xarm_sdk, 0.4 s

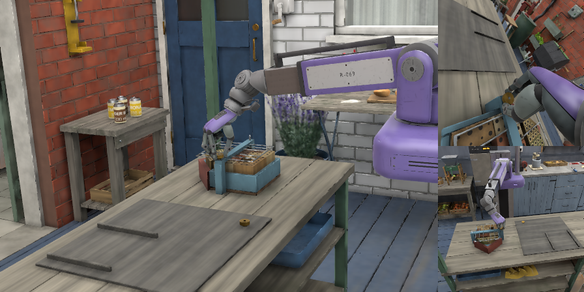R 663 -117 124, -1 0 -100, 73 68 -1, 19, tips 14 29 121, 23 63 123, 6 62 122, -8 28 65, -17 31 57. Base. Camera -116 1520 674, 41 -87 -28, -91 -42 -5
arm.set_servo_cartesian([663.3, -116.6, 124.2, -179.6, -0.3, 133.0])
arm.set_gripper_position(171)
arm.move_thumb(13.9, 28.6, 121.4)
arm.move_index(23.4, 62.8, 122.9)
arm.move_middle(5.9, 61.9, 122.3)
arm.move_ring(-7.8, 28.4, 65.1)
arm.move_little(-16.9, 31.0, 56.9)
base.move(0.0, 0.0, 0.0)

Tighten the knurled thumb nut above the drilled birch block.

arm.set_servo_cartesian([662.6, -116.5, 124.5, -180.0, 0.1, 81.1])
arm.set_gripper_position(37)
arm.move_thumb(16.5, 40.4, 118.2)
arm.move_index(22.4, 56.3, 121.7)
arm.move_middle(5.6, 56.4, 120.2)
arm.move_ring(-7.8, 29.4, 63.1)
arm.move_little(-16.5, 31.3, 57.2)
